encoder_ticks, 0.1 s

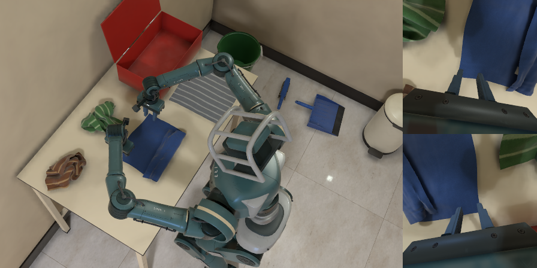R joints 103 28 -108 81 -72 76 -42, 529 -124 44, -1 10 -100, 100 2 -1, 33. L joints 102 24 -105 80 -74 77 -37, 530 85 49, 1 -10 -99, -100 0 -1, 32. Torso joints 263. Base. Camera -59 686 1758, 18 -44 -88, -86 -50 7
3225,2369,815,2973,1227,2918,1574,33,3208,2316,852,2956,1201,2921,1630,32,263,0,0,2048

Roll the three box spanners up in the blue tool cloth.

3223,2371,813,2975,1224,2913,1574,33,3205,2314,850,2956,1198,2918,1633,32,263,0,0,2048
